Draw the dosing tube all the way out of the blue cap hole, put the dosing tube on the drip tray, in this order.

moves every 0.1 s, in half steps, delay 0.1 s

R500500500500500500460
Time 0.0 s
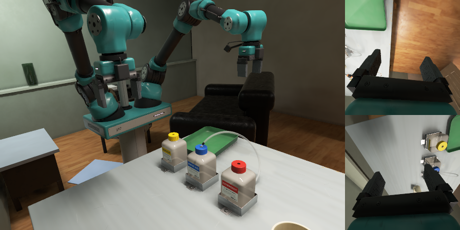C519 R463533393500600500577500563094 L579537475500600500577500564094

R513502500500494500460
R532508502502484501460
R552512506500476503460
R567516505500468503465
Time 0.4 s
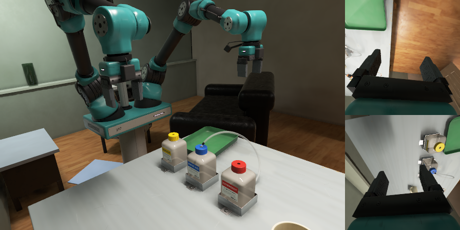C519 R467534393500600500572500569070 L579537475500600500577500564094

R573518505500464503500
R575518506502462504500
R575516506500462503500
R576518504500464503500
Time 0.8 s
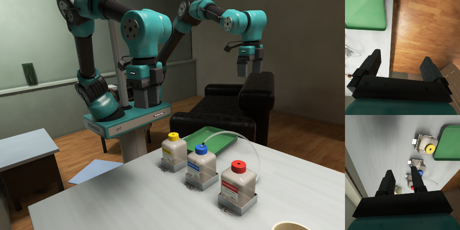C519 R483538395497600501550501586040 L579537475500600500577500564094

R573518505500464503500
R576520504500464503500
R575518506500464503500
R575518506500462503500
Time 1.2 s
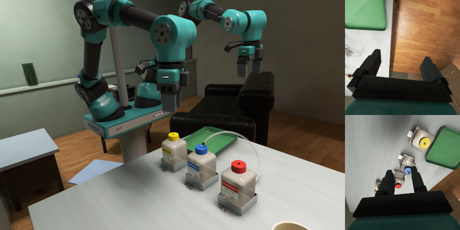C519 R500542396495600500525502597040 L579537475500600500577500564094

R575518506502462504500
R576518504502464504500
R576518504500464503500
R573518505500464503500
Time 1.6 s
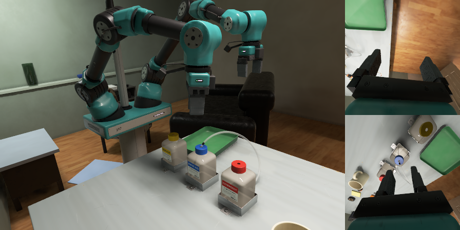C519 R517546397492600499496501600040 L579537475500600500577500564094

R572516506500466503500
R564516503500470503500
R550512502499476502500
R532510502500484500500
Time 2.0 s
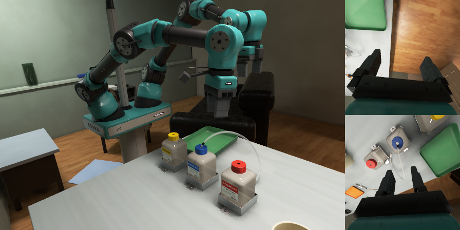C519 R532549398490599497472500596040 L579537475500600500577500564094

R514504501500492500500
hold
hold
hold
R500502500
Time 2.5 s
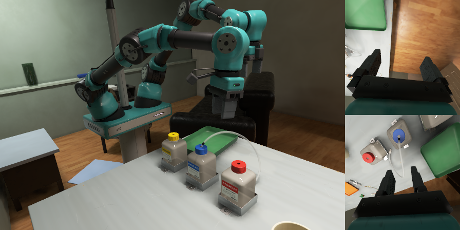C519 R534550398490599496466500594040 L579537475500600500577500564094

R498522499
R495544496
R493556497
R491556498
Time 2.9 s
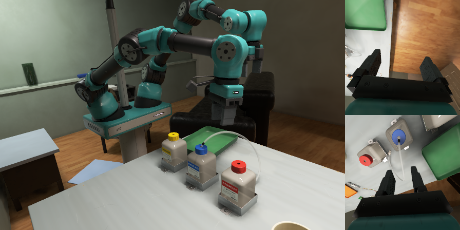C519 R534557398490599496466500594040 L579537475500600500577500564094

R493548499
R496536499
R498518499
hold
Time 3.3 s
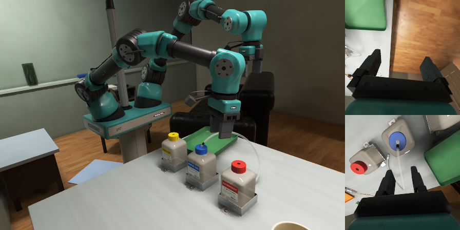C519 R533566397490599496467500594040 L579537475500600500577500564094

hold
R500500500500500500460
hold
hold
hold
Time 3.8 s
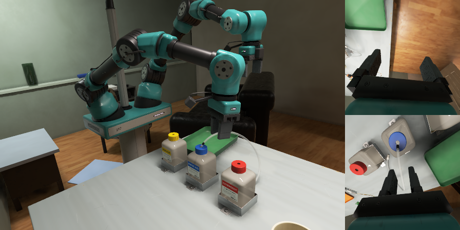C519 R533566397490599496467500594029 L579537475500600500577500564094

hold
hold
hold
hold
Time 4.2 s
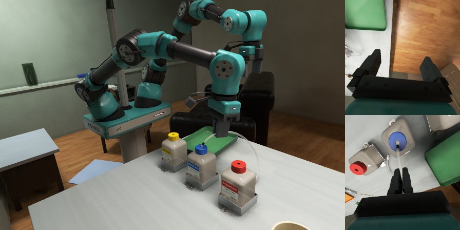C519 R533566397490599496467500594005 L579537475500600500577500564094

R502496501
R509474505497500495500
R518450509492500491500
R524434512490500490500
R528430513490500487500
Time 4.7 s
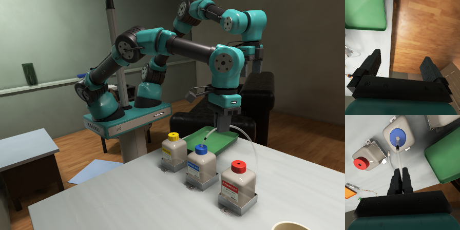C519 R534561398493600493467504594005 L579537475500600500577500564094

R526430513490500487500
R526428513490498487500
R526426518492500488500
R522422528493498489500
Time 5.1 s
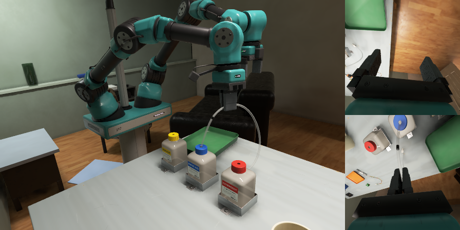C519 R540545401503599486467514593005 L579537475500600500577500564094

R502432548497490495500
R476448568503484500500
R455474579507476503500
R439498582511468509500
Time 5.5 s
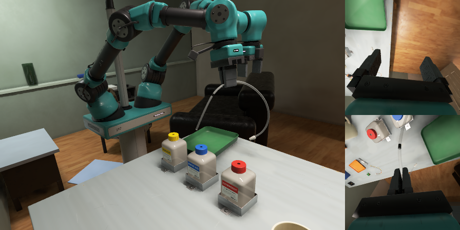C519 R541530411509598484462518591005 L579537475500600500577500564094

R431508583512466510500
R429510582512466510500
R433510577512468510500
R441508571512470510500
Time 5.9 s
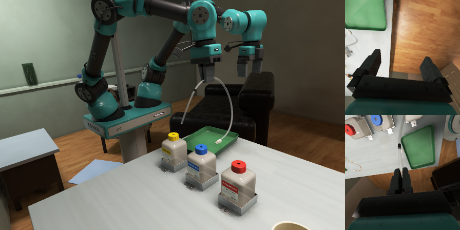C519 R527531429505600493440509579005 L579537475500600500577500564094

R454506551509478508500
R471504533506486505500
R486502517
hold
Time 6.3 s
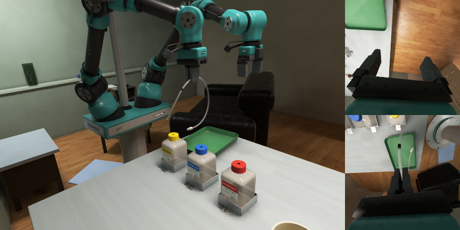C519 R517532441501600500427501568005 L579537475500600500577500564094

hold
hold
hold
hold
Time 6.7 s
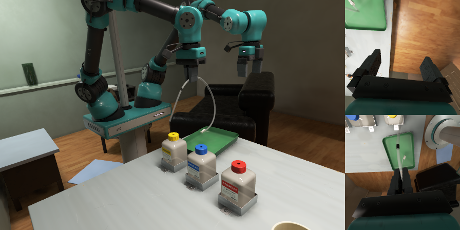C519 R516532442500600501427500568005 L579537475500600500577500564094

hold
hold
hold
hold
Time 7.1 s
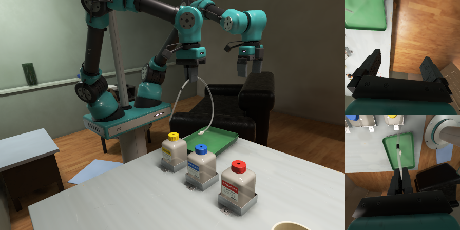C519 R516532442500600501427500568005 L579537475500600500577500564094

hold
hold
hold
hold
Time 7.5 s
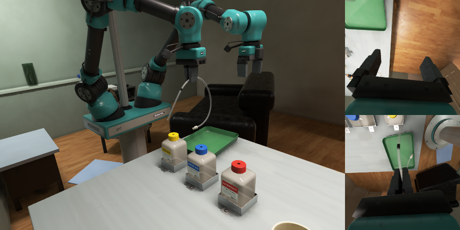C519 R516532442500600501427500568005 L579537475500600500577500564094

hold
hold
hold
hold
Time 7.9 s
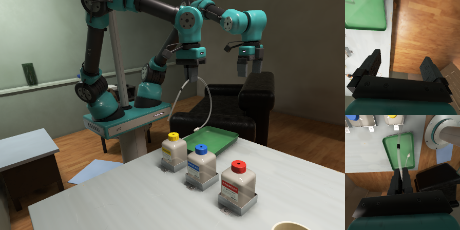C519 R516532442500600501427500568005 L579537475500600500577500564094

hold
hold
hold
hold
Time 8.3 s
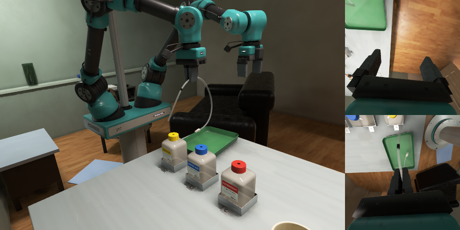C519 R516532442500600501427500568005 L579537475500600500577500564094

hold
hold
hold
hold
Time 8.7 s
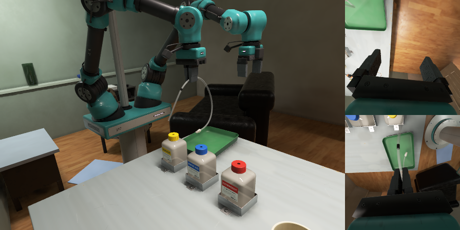C519 R516532442500600501427500568005 L579537475500600500577500564094

hold
hold
hold
hold
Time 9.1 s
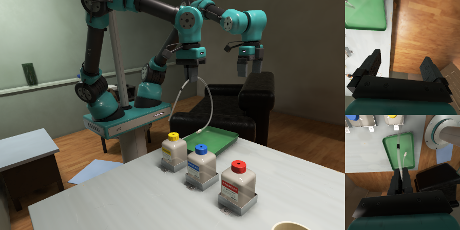C519 R516532442500600501427500568005 L579537475500600500577500564094

hold
R505526507
R514556514499500502500
R521578522
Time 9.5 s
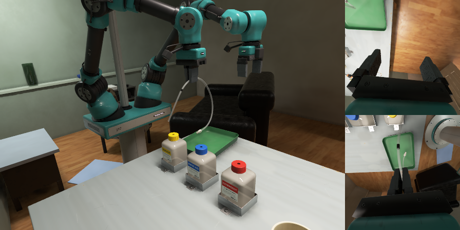C519 R517534442501600501427500568005 L579537475500600500577500564094

R527584527
R542582531500500503500
R555574537503500505500
R567564538505500509500
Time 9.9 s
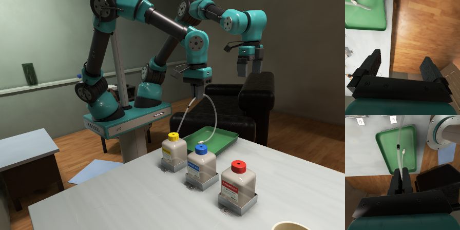C519 R523552448498600500427499568005 L579537475500600500577500564094

R570558531505498509500
R557562502502494510500
R538570474502490510500
R522570456501488508500
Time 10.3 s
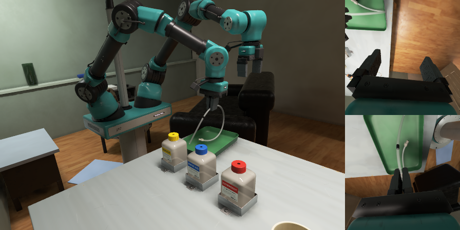C519 R537566453491600503426491566005 L579537475500600500577500564094

R513566452496488505500
R505558458493488502500
R499552469490488500500
R496550476485488496500
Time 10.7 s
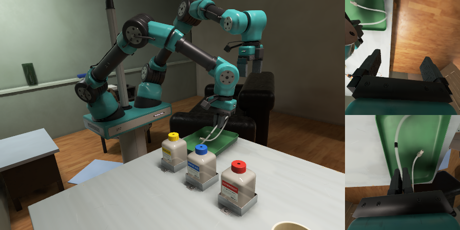C519 R541581444486599501420488559005 L579537475500600500577500564094

R493550479482488493500
R494540485485490493500
R496530489489492494500
R498514493
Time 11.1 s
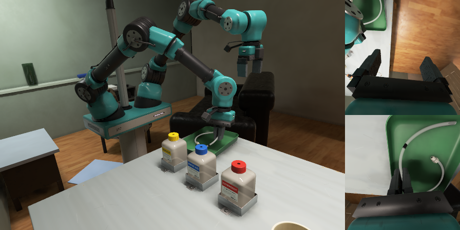C519 R540591439490599489415497553005 L579537475500600500577500564094

R498504499
hold
hold
R500500500500500500540
